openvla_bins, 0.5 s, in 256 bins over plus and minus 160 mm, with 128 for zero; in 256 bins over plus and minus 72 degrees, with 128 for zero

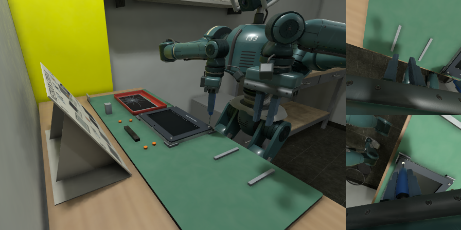R 143 -29 746, -2 91 41, -31 39 -87, 17. L 227 9 501, -2 91 41, -65 -32 68, 22. Base. Camera 392, 2 -91 -41

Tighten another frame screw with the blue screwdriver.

128 128 128 130 37 87 1 128 128 128 128 128 128 50 128 128 128
